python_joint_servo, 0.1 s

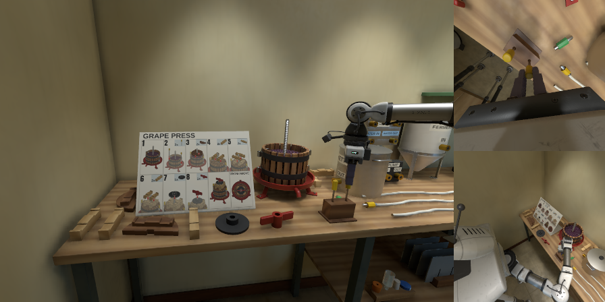R joints 59 93 -92 112 -87 88 -8, 694 -30 136, -3 -1 -100, 87 -50 -2, 14. Torso joints 680. Base. Camera 60 402 407, 96 -3 -26, -3 -100 1
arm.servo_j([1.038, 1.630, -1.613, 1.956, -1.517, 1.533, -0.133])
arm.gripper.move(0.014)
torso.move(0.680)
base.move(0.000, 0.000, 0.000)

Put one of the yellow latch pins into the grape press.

arm.servo_j([1.040, 1.671, -1.557, 1.952, -1.459, 1.570, -0.137])
arm.gripper.move(0.000)
